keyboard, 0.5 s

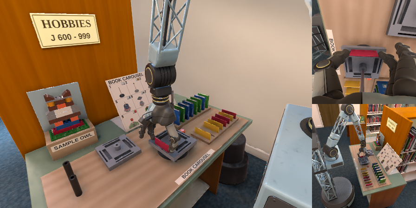R 4 410 499, -1 100 -1, -68 0 74, 84, tips 0 -55 176, 30 95 177, 0 52 178, -30 96 176. Camera 499, -2 43 90, 100 5 0

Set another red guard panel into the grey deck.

> z37 thumb 0 -17 -1 index 0 28 -18 middle 0 13 0 ring 0 27 -18
